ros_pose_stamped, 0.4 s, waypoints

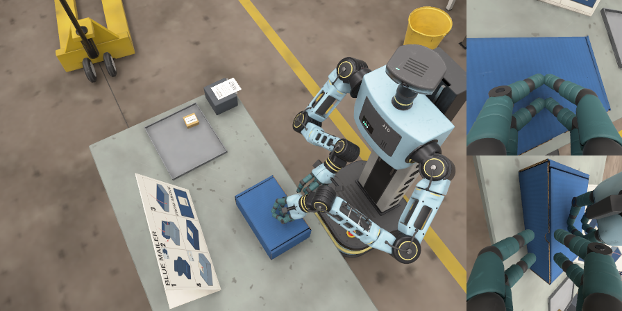R 431 49 122, 72 9 -69, 69 1 72, 24, tips 18 -20 131, 19 20 131, -19 21 131, -19 -20 131. L 554 61 113, 51 -39 -77, -19 -92 34, 0, tips 18 6 130, 19 -7 130, -19 -6 129, -19 7 130. Base. Camera 865 522 1530, -17 -46 -87, -89 45 -7
right_pose: {position: {x: 0.4314, y: 0.0489, z: 0.1222}, orientation: {x: 0.634, y: 0.666, z: 0.304, w: 0.250}}
right_gripper: {position: 0.0242}
right_thumb: {thumb_x: 0.0184, thumb_y: -0.0203, thumb_z: 0.1310}
right_index: {index_x: 0.0186, index_y: 0.0202, index_z: 0.1310}
right_middle: {middle_x: -0.0186, middle_y: 0.0210, middle_z: 0.1312}
right_ring: {ring_x: -0.0186, ring_y: -0.0198, ring_z: 0.1309}
left_pose: {position: {x: 0.5539, y: 0.0609, z: 0.1128}, orientation: {x: 0.939, y: -0.045, z: 0.281, w: 0.194}}
left_gripper: {position: 0.0000}
left_thumb: {thumb_x: 0.0185, thumb_y: 0.0063, thumb_z: 0.1302}
left_index: {index_x: 0.0186, index_y: -0.0069, index_z: 0.1302}
left_middle: {middle_x: -0.0186, middle_y: -0.0059, middle_z: 0.1293}
left_ring: {ring_x: -0.0186, ring_y: 0.0072, ring_z: 0.1302}
base: {forward: 0.0000, left: 0.0000, turn_left: 0.000}

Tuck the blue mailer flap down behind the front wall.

right_pose: {position: {x: 0.4310, y: 0.0489, z: 0.1227}, orientation: {x: 0.634, y: 0.666, z: 0.303, w: 0.251}}
right_gripper: {position: 0.0243}
right_thumb: {thumb_x: 0.0183, thumb_y: -0.0203, thumb_z: 0.1310}
right_index: {index_x: 0.0186, index_y: 0.0203, index_z: 0.1310}
right_middle: {middle_x: -0.0186, middle_y: 0.0209, middle_z: 0.1310}
right_ring: {ring_x: -0.0186, ring_y: -0.0199, ring_z: 0.1309}
left_pose: {position: {x: 0.5501, y: 0.0610, z: 0.1061}, orientation: {x: 0.939, y: -0.044, z: 0.280, w: 0.195}}
left_gripper: {position: 0.0005}
left_thumb: {thumb_x: 0.0185, thumb_y: 0.0050, thumb_z: 0.1300}
left_index: {index_x: 0.0186, index_y: -0.0028, index_z: 0.1291}
left_middle: {middle_x: -0.0186, middle_y: -0.0044, middle_z: 0.1291}
left_ring: {ring_x: -0.0186, ring_y: 0.0043, ring_z: 0.1291}
base: {forward: -0.0001, left: 0.0002, turn_left: 0.000}
